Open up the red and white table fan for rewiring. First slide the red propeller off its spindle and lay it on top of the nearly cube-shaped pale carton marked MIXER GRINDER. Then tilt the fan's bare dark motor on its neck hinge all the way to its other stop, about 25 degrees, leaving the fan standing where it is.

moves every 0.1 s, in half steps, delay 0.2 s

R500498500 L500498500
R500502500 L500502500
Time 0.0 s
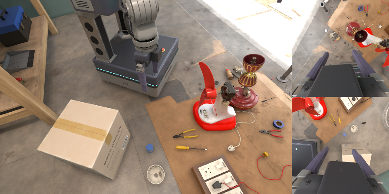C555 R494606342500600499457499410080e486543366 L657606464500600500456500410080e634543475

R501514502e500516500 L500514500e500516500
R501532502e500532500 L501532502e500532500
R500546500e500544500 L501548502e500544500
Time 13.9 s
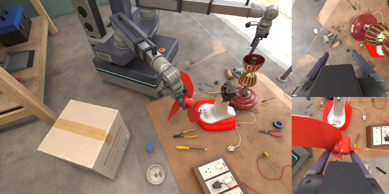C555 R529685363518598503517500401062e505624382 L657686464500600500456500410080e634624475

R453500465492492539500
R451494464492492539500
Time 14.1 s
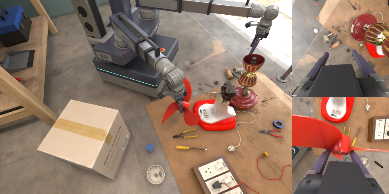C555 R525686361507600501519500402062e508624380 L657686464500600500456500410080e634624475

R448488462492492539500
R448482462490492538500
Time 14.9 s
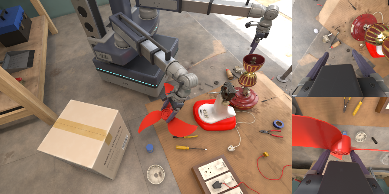C555 R502678344453587485530500405062e517624373 L657686464500600500456500410080e634624475

R414442457488494539500
R405440457487494537500
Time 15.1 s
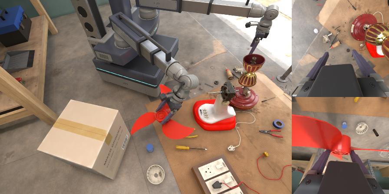C555 R496675340445581481532500405062e516624372 L657686464500600500456500410080e634624475

R398440459487494535500
R395442464488494530500
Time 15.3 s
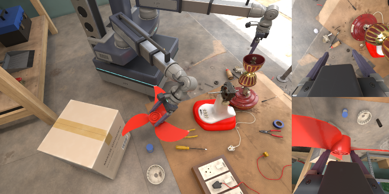C555 R487669336435572477534500406062e513624370 L657686464500600500456500410080e634624475

R394448469489494528500
R391452472492496523500
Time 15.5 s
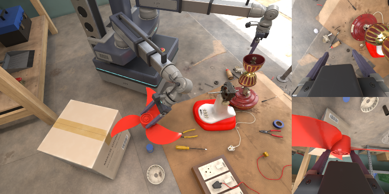C555 R476663331428563472536500407062e508624370 L657686464500600500456500410080e634624475

R388462477493496519500
R385468480494496514500
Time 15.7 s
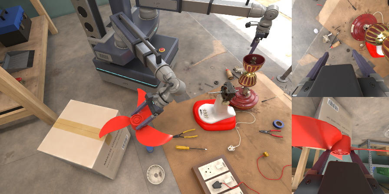C555 R466659328423556469537500407062e501624369 L657686464500600500456500410080e634624475

R384476486494498510500
R383484488498498507500
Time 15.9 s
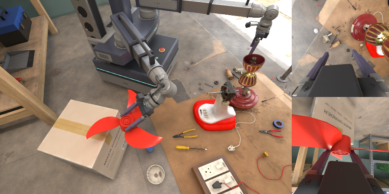C555 R454655326420550467538500408062e492624369 L657686464500600500456500410080e634624475

R386494494498498501500
R385504498499498496500
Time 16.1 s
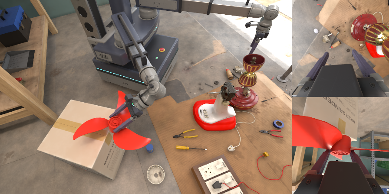C555 R442653324419547466539500408062e483624369 L657686464500600500456500410080e634624475

R387514504502498491500
R390522507505498488500
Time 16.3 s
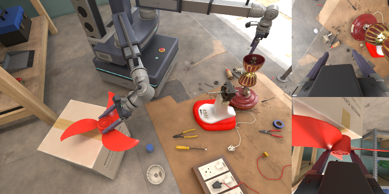C555 R431653323419547465540500408062e473624369 L657686464500600500456500410080e634624475

R401528510506500486500
R412530512506500484500
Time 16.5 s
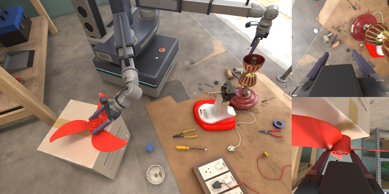C555 R419655323421550465540500408062e463624370 L657686464500600500456500410080e634624475

R429528513506500484500
R445526513506500486500
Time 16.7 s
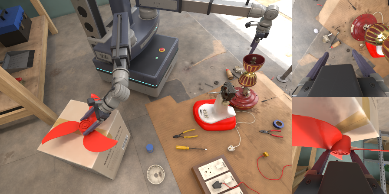C555 R409658324424555467540500408062e454624370 L657686464500600500456500410080e634624475

R461520511505500488500
R475514507504500491500
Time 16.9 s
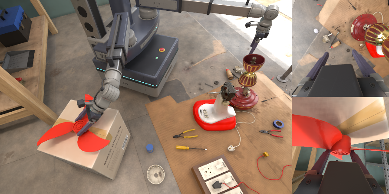C555 R402661325427560468540500408062e447624370 L657686464500600500456500410080e634624475

R486506504
hold
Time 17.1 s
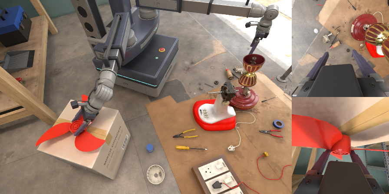C555 R398664326430564469540500408062e444624370 L657686464500600500456500410080e634624475

hold
hold
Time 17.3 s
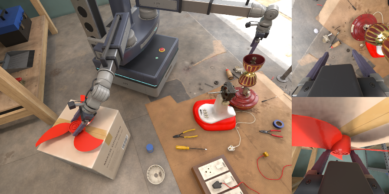C555 R397664326430565469540500408062e443624370 L657686464500600500456500410080e634624475

hold
R501500502 L500500500
L500502500
R500502500 L500504500
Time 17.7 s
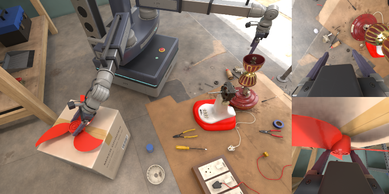C555 R397664327430565469540500408062e443624370 L657686464500600500456500410080e634624475

R500504500 L501506502
R500506500 L501508502
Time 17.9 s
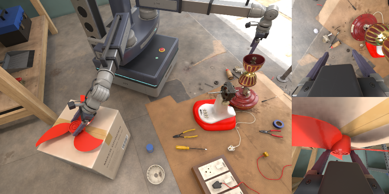C555 R397665327430564469540500408062e443624370 L657687464500600500456500410080e634624475

R501506502 L501508502
R500508500 L500508500
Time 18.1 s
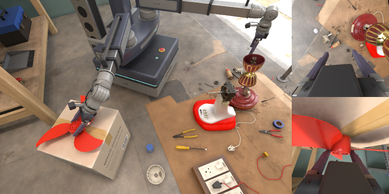C555 R397666326430564469540500408062e443625370 L657688464500600500456500410080e634625475

R500496500e500500500 L500498500e500500500
hold
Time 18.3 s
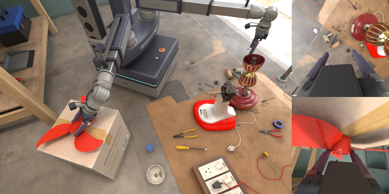C555 R397666327430564469540500408062e443626370 L657689464500600500456500410080e634626475

hold
hold
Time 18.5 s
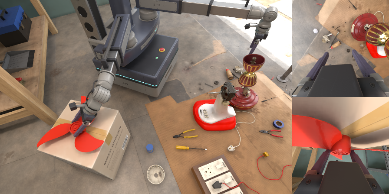C555 R397666326430564469540500408062e443625370 L657688464500600500456500410080e634625475

R501498502
R501498502500500500510
hold
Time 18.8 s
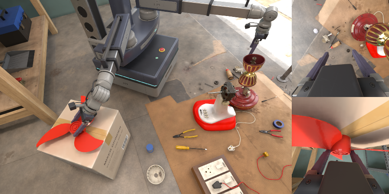C555 R397666327430564469540500408062e443625370 L657688464500600500456500410080e634625475

hold
hold
R500498500
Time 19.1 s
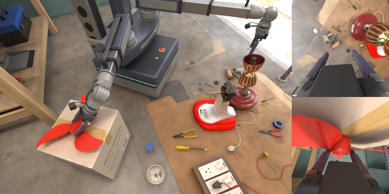C555 R397666327430564469540500408069e443625370 L657688464500600500456500410080e634625475

hold
hold
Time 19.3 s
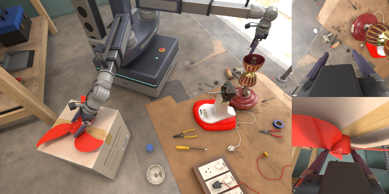C555 R397666327430564469540500408072e443625370 L657688464500600500456500410080e634625475

hold
R500496500 L500496500
R500486500e500488500 L500488500e500488500
R500472500e500476500 L500474500e500476500
R500466500e500468500 L501468502e500468500
